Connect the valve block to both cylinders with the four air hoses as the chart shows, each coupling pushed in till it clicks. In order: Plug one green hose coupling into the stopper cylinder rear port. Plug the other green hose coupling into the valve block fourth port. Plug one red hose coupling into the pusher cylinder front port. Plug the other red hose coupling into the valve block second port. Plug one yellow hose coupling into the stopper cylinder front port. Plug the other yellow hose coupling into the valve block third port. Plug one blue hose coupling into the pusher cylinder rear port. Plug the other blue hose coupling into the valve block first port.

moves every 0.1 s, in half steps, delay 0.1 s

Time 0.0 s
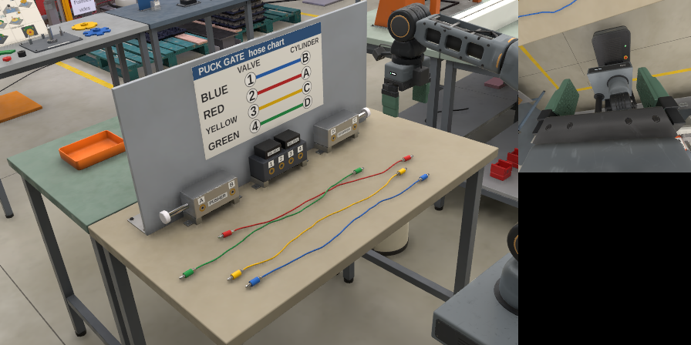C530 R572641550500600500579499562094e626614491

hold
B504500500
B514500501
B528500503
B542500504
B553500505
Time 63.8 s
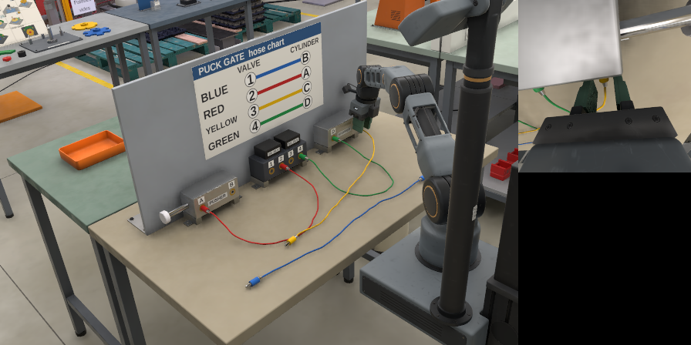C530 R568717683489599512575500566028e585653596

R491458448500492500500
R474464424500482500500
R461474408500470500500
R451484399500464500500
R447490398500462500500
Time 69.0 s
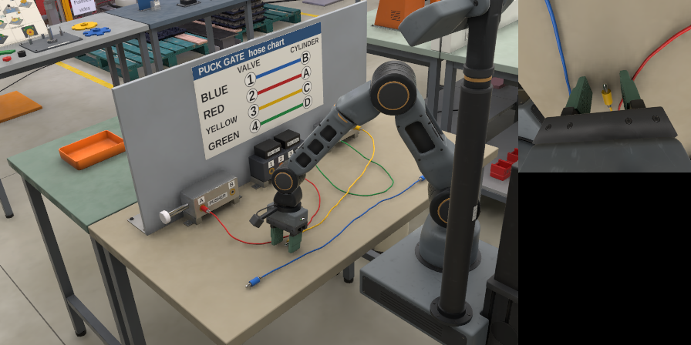C530 R495730544489599488425500566046e560623537

R522500524
R522500526
R522500526
R520500525
R515500518
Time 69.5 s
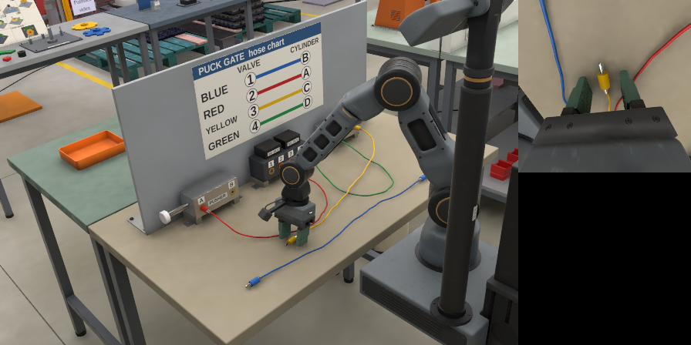C530 R501730551489599487425500566046e564622539

R511500511
hold
R501502502
R500502500500500500460
R500502500500500500460
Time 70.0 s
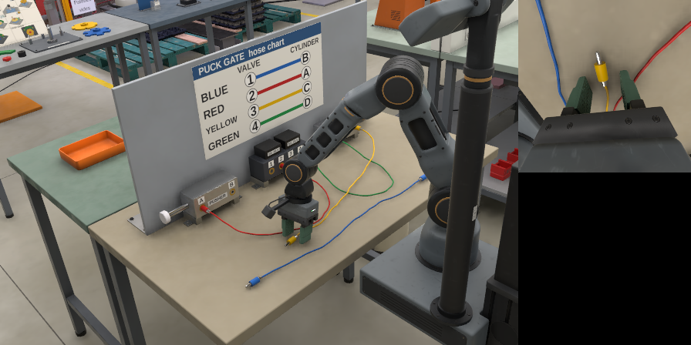C530 R503730552489599487425500566046e564622539

R500502500500500500460
hold
R502500499500500500463
hold
hold
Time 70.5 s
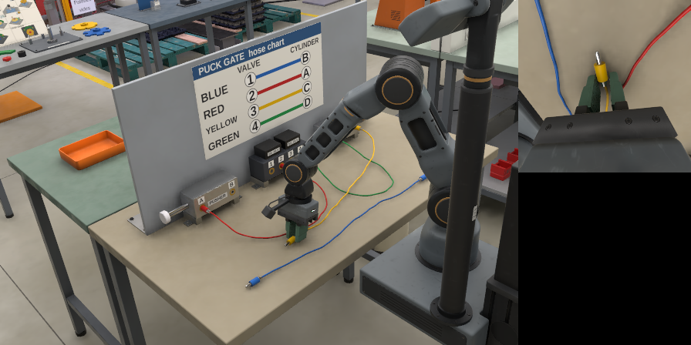C530 R503731552489599488425500566015e564622539

hold
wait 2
R499490503
R500478504500502500500
R500464506500508500500
R502456510500514500500
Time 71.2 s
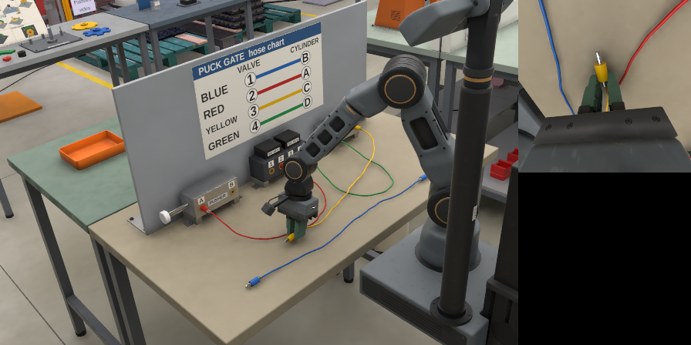C530 R503728553489599488425500567013e566621539

R504452518500524500500
R506452528500534500500
R509458541500538500500
R514464555500538500500
R518474566500538500500
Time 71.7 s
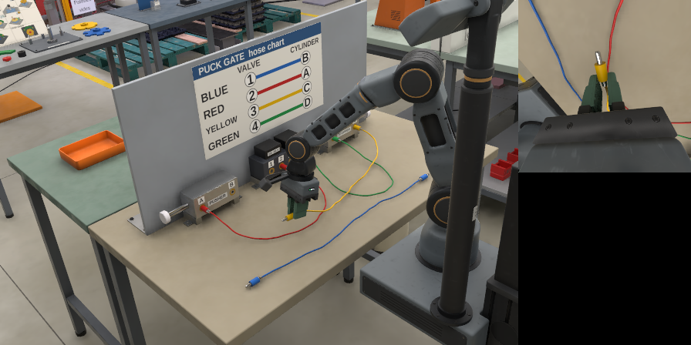C530 R505715562486599491448500586013e575617538

R520482571500540500500
R520490571500540500500
R521492573500540500500
R521496573500540500500
R521498573501538497500
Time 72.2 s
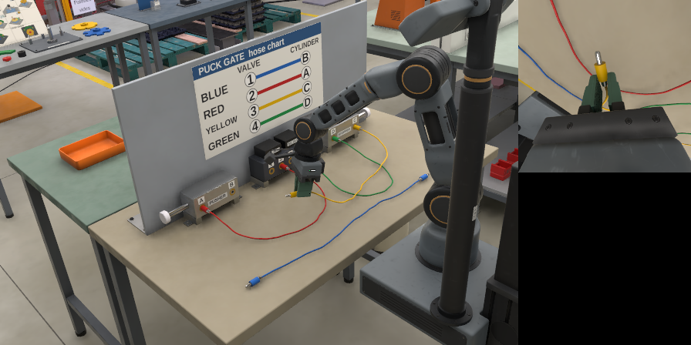C530 R511712581483598497483500598013e577618542

R521502573501538497500
R521502573502538499500
R521504573500540500500
R521504573500540500500
R519506574500540500500
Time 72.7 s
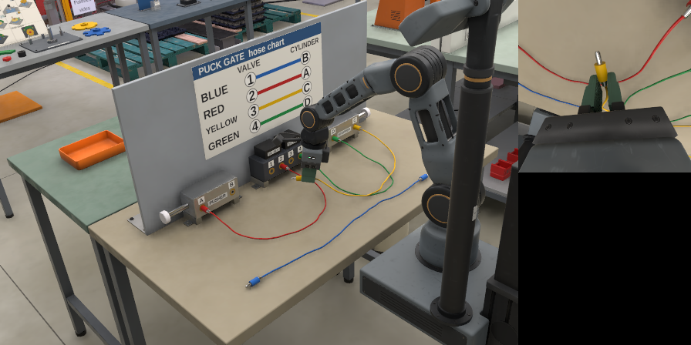C530 R516712598484599502515501599013e576619547

R517508573502538499500
R512510572502538499500
R508512567500538500500
R500516558500540500500
R496518546502540499500
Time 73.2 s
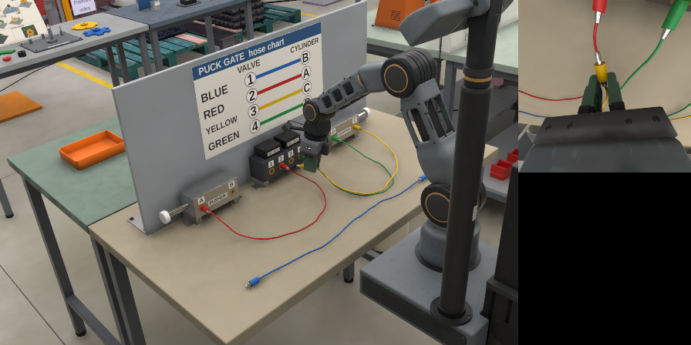C530 R519715616486599507548501588013e573623556

R489518534503538501500
R488516526501536502500
R489514517500530500500
R493510509500520500500
R496504501500510500500
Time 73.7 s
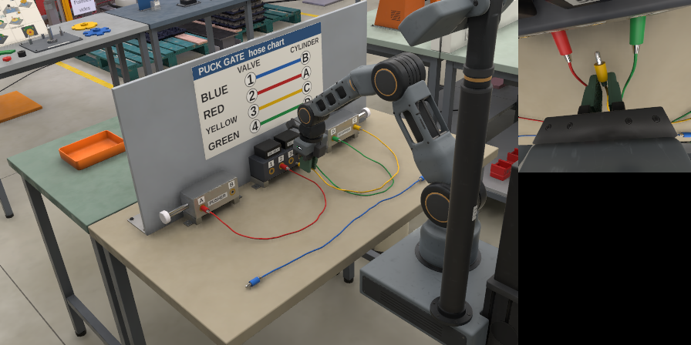C530 R516719624489599512573500568013e568627562

R498500501
hold
hold
R496498508
R492498514
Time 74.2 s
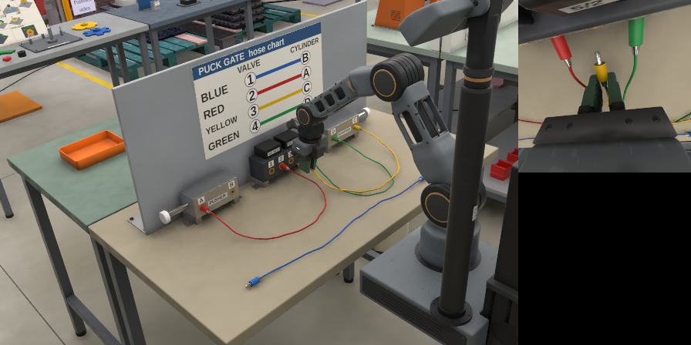C530 R516719625489599512575500566013e567628563

R487500518
R487500518
R487500516
R489500515
R488498513
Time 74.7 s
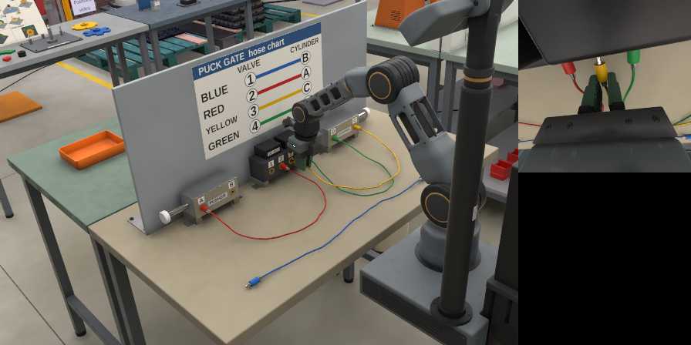C530 R513719629489599512575500566013e565631566

R488498513
R487498516503500501500
R485498516
R483498517
R482498520
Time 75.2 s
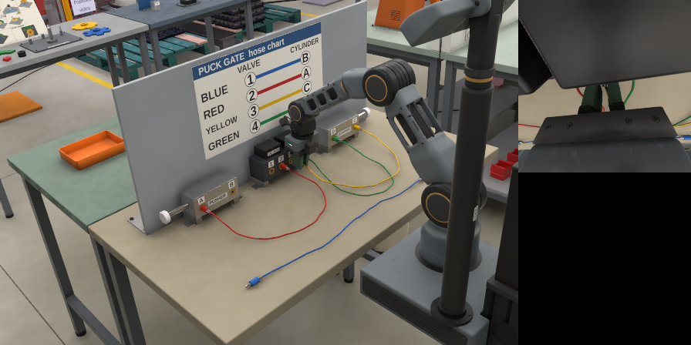C530 R511719631490599511575500566013e564632567

hold
hold
R493496509
R495498504
hold
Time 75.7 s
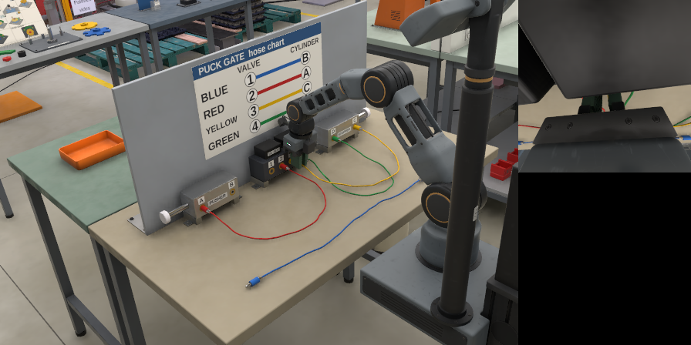C530 R510720632490599511575500567013e563633568

hold
R498496501
R501496497
hold
hold
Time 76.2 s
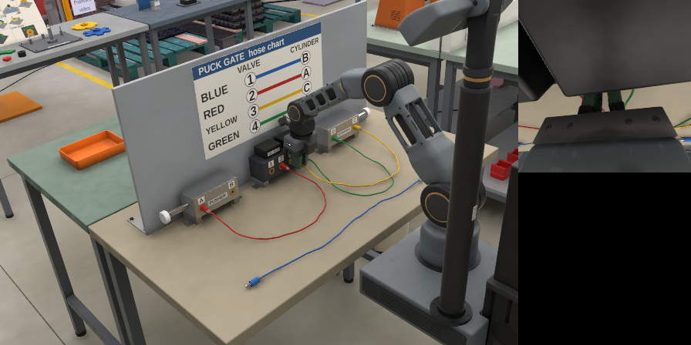C530 R510720632489599512575500567013e563633567

R500498500500500500515
R499498503
hold
hold
hold
hold
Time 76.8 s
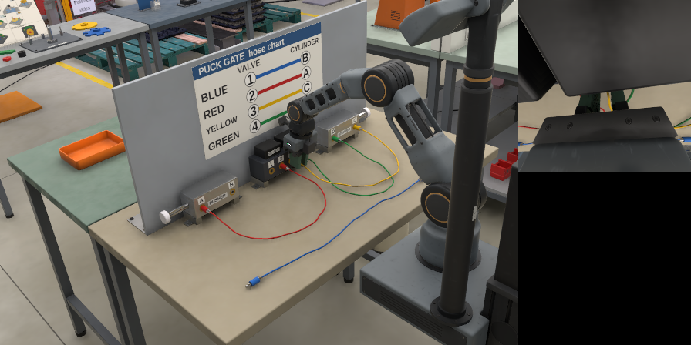C530 R510719632489599512575500567023e563633568

hold
hold
R506482493
R509464484
R508454465500496500500
R500458444500492500500
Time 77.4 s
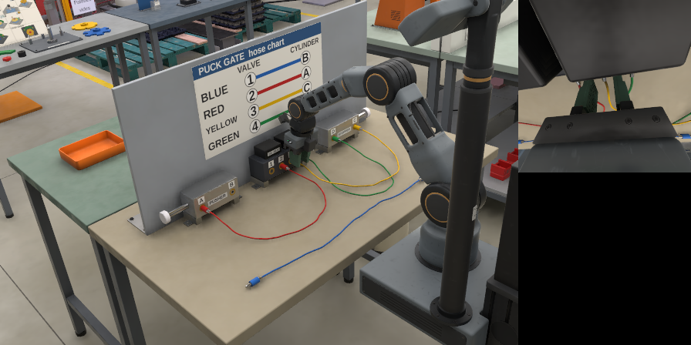C530 R511716630489599513575500566028e565631566

R487466419500480500500
R478476401500470500500
R470484392500464500500
R467490389498462501500
R467496389497462499500
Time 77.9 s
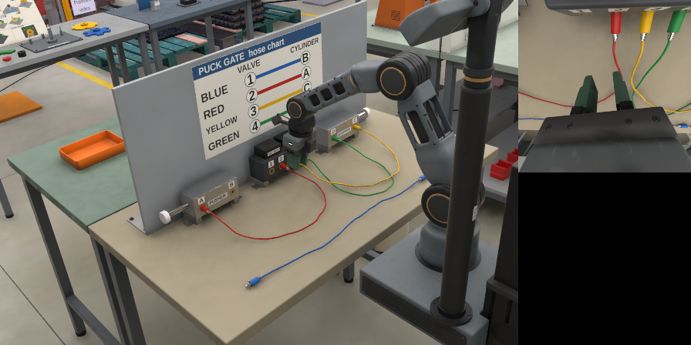C530 R507708609487598511560499580028e570622552

R465498389497460499500
R465500389500460500500
R465500389500460500500
R465500389498460501500
R462500388498460501500
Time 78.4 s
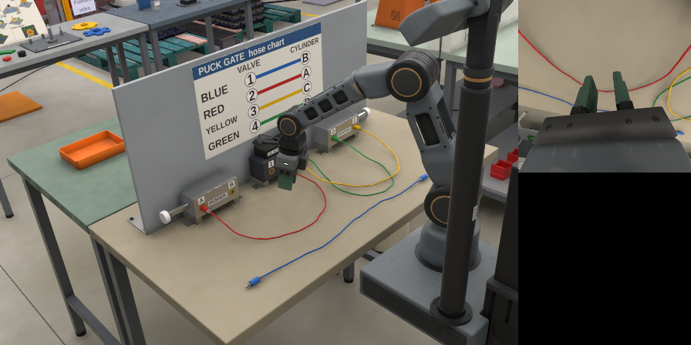C530 R499707580484599506529499596028e572619542

R464500387498460501500
R464500387500460500500
R464502387500460500500
R464502387497460499500
R465504389497460499500
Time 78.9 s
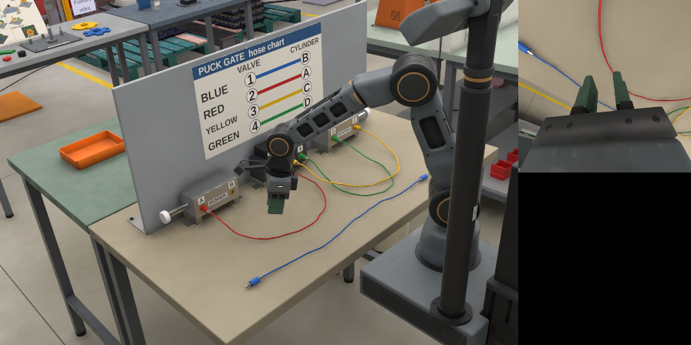C530 R489707551483599500493499600028e570619534

R465506389498460501500
R465512389498460501500
R468518397498460501500
R473526416498460501500
R481532437500464500500
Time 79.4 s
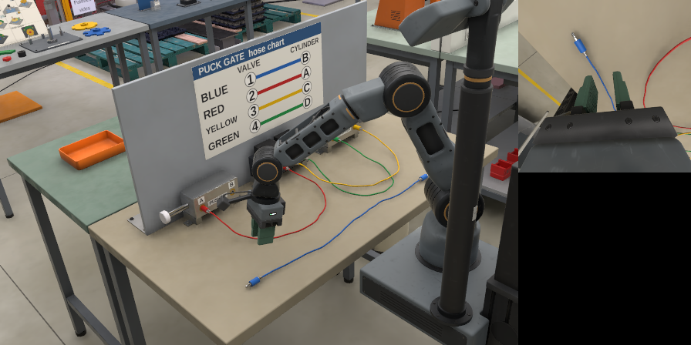C530 R481710523485599493458500591028e562622528

R488530462500472500500
R492524479498480501500
R497514493498488501500
hold
hold
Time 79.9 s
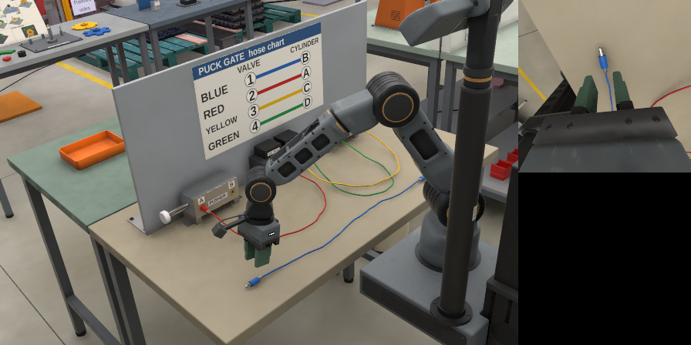C530 R478716513487599490438500579028e556625525

hold
R500514500
R502530499
R503544501
R501550502500498500500
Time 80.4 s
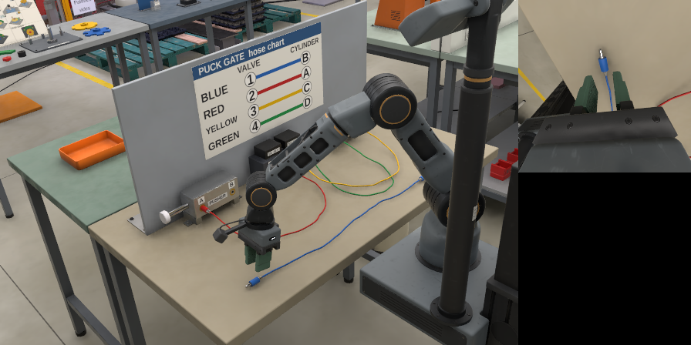C530 R478720513487599490438500579028e555626525

R501546502
R503538501500498500500
R503524501
R501516502
hold
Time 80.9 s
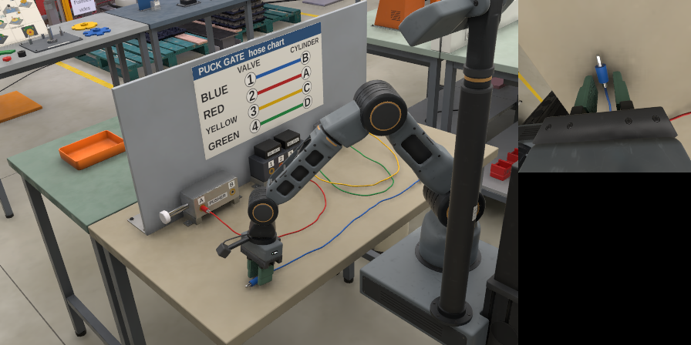C530 R478730513487599489437500578028e550629524

R500502500
hold
R500502500500500500472
hold
hold
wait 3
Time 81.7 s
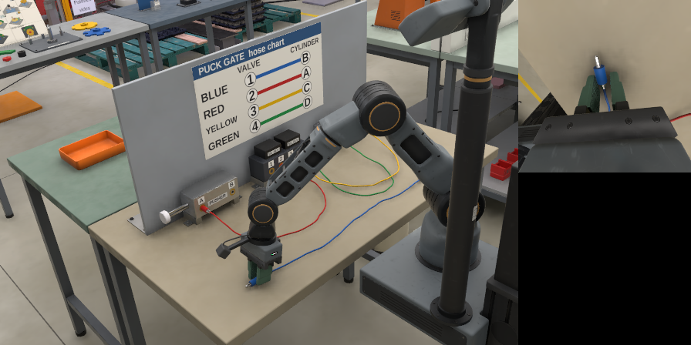C530 R478730514487599490437500578014e550629524

hold
hold
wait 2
R501490502
R501478504
R498460507500506500500
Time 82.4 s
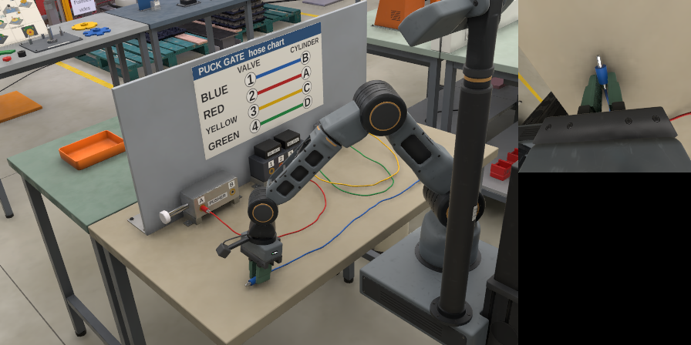C530 R478729514487599490437500578013e550629524

R498450511500514500500
R498448522500524500500
R498450535500532500500
R496458553500538500500
R497466565500540500500
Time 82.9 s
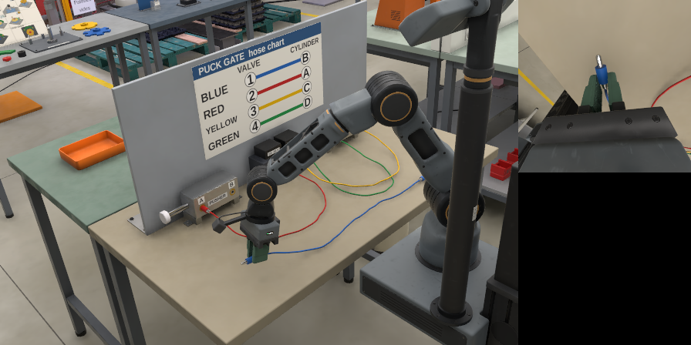C530 R478717519485599492453500588013e556625526

R497476576500540500500
R497484578500538500500
R496490581502538499500
R499494582502538499500
R499500582500538500500
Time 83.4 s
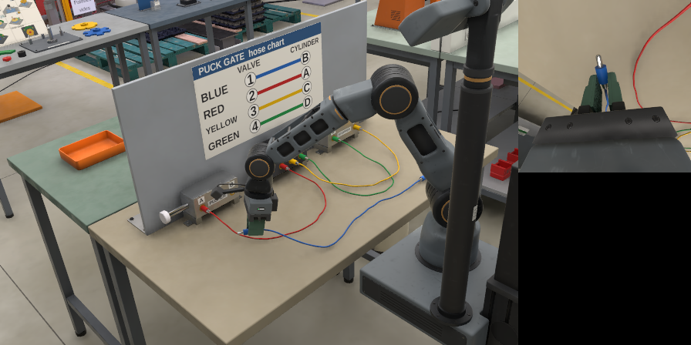C530 R477712540484599498487500599013e559623532

R498502580500538500500
R496504581502538499500
R496504581502538499500
R496504581500538500500
R495508579500538500500
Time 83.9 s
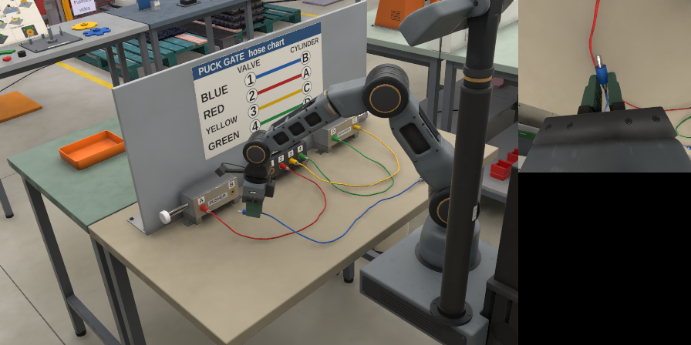C530 R476712561484599504522500598013e557625539

R493510577500540500500
R490512574500540500500
R488514564503538501500
R486518552503538501500
R484520538500538500500
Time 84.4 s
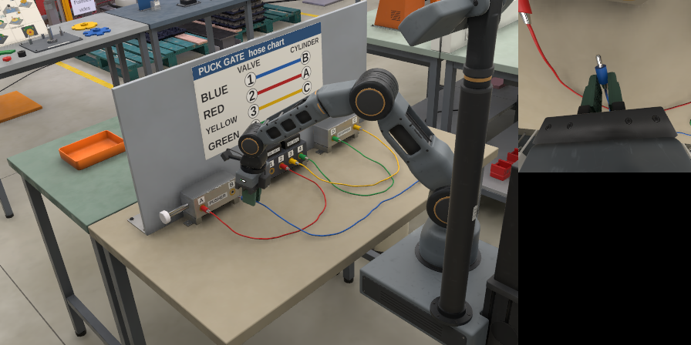C530 R474716580486599509555500584013e551630546

R485520527500536500500
R489514517500528500500
R493508509500520500500
R496504506
hold
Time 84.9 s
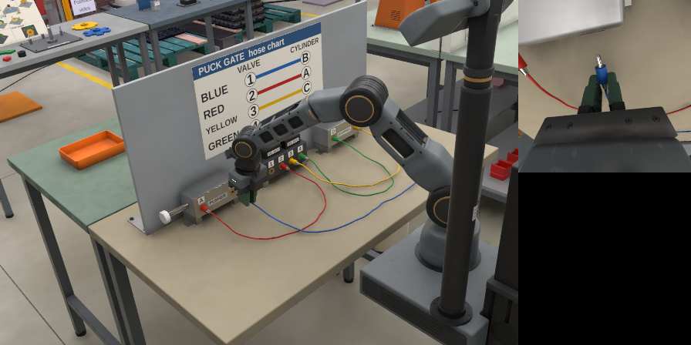C530 R470719585489599512575500567013e546635549

hold
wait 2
R496500508
R493498515
R488498519
R486498518
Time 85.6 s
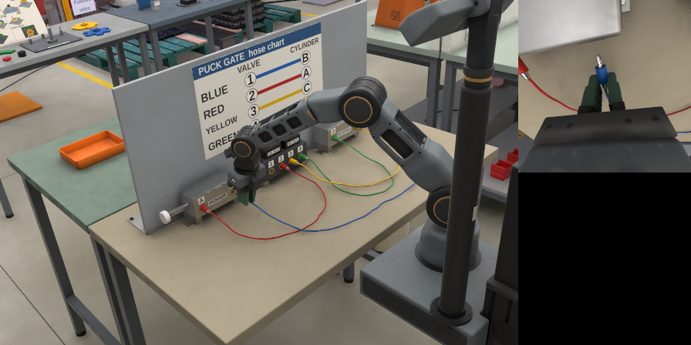C530 R469719587489599512575500567013e545637551

R485500516
R487500516
R489498515
R490498512
R487496516
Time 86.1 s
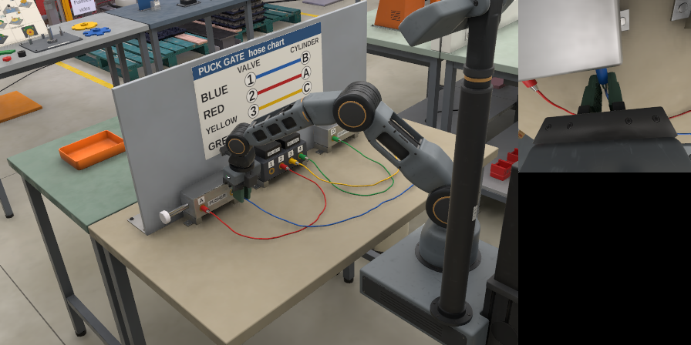C530 R466719591490599512574500567013e543640552

R484498519
R484498519
R482498520
R483498517
hold
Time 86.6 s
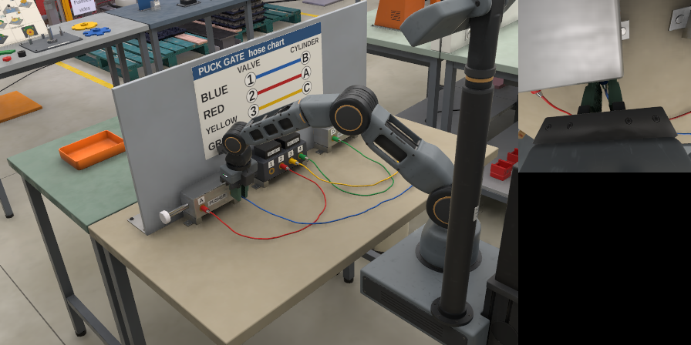C530 R464719593491599511575500567014e541643554

R491498510504500505500
R493498505
R495498504
hold
hold
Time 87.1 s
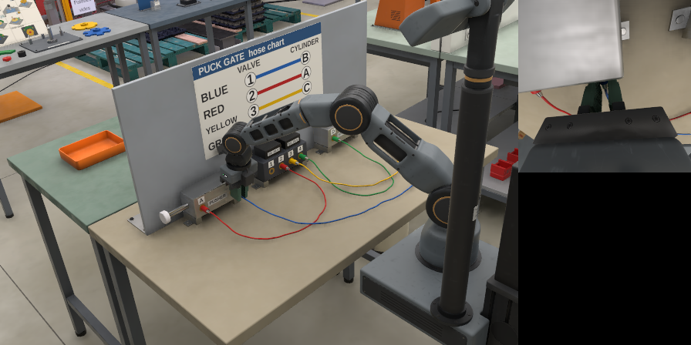C530 R464719593490599512575500567013e541642554

R499498503
R502498499
hold
hold
R501498502500500500514
R499498503
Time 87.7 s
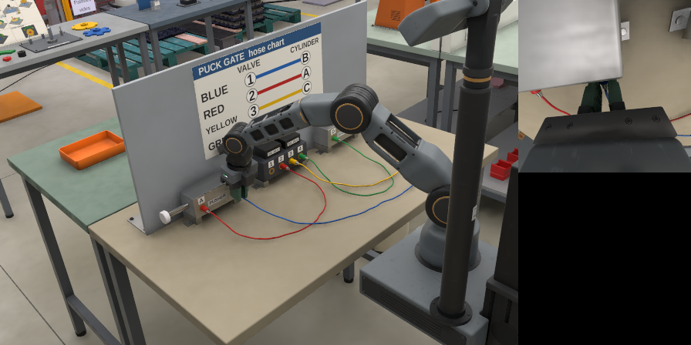C530 R464719593489599512575500567013e542641553

hold
hold
hold
hold
hold
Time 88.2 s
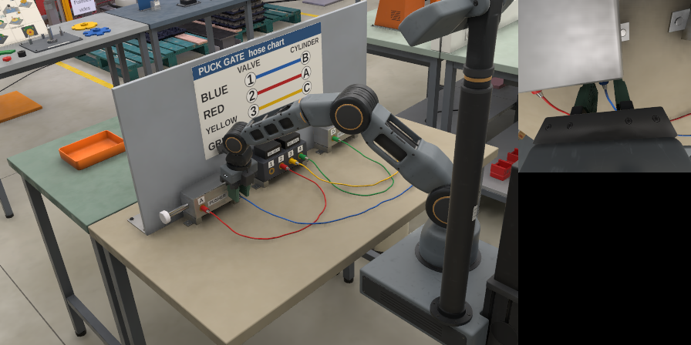C530 R464719593489599512574500567027e541642554

hold
R506482493
R515464488
R534454489500504500500
R555456494500508500500
R582466503500518500500
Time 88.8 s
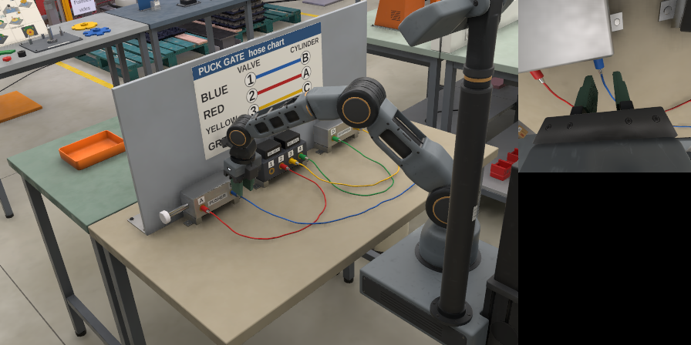C530 R469712591489599513576500565027e545637552

R604474510500528500500
R614484515499536498500
R616490518499538498500
R617496520499538498500
R615498521500538500500
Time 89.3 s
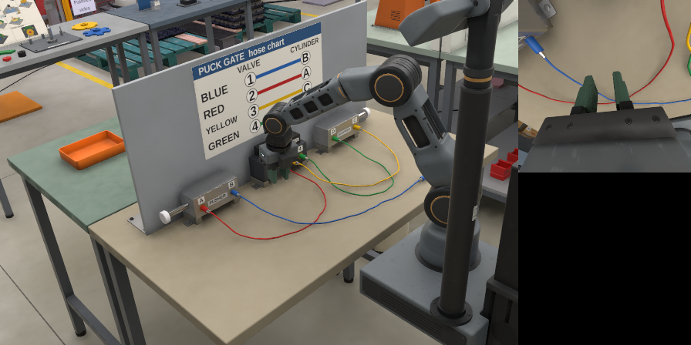C530 R497707594493599515591500542027e564623547

R615500521499538498500
R615500521499538498500
R617500520499538498500
R617500522500540500500
R615500523500540500500
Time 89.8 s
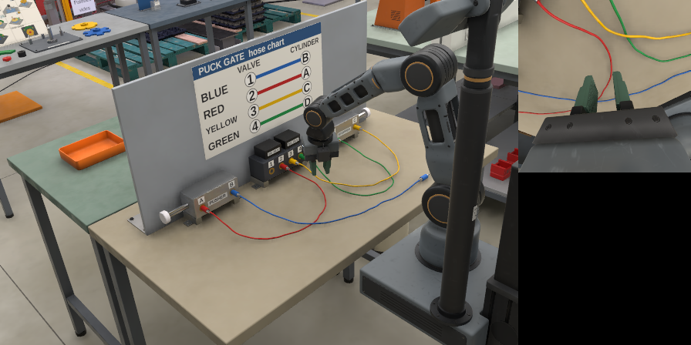C530 R530707600498599516600501506027e583616541

R615500523499538498500
R615498521499538498500
R617498520501538497500
R617500520501538497500
R617502522499538498500
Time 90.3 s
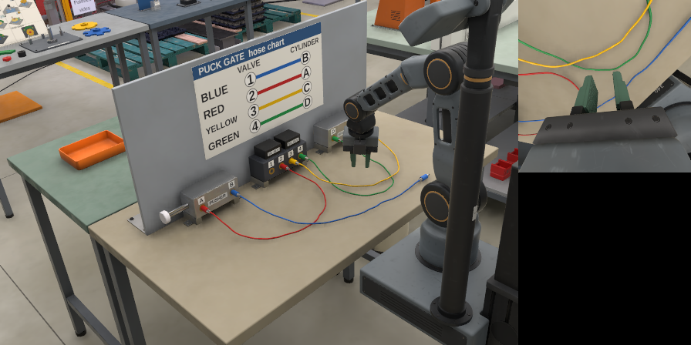C530 R560707605504599516596501472027e593614534

R615504523499538498500
R617506522499538498500
R615510521501540497500
R608516519501538497500
R589524516499538498500
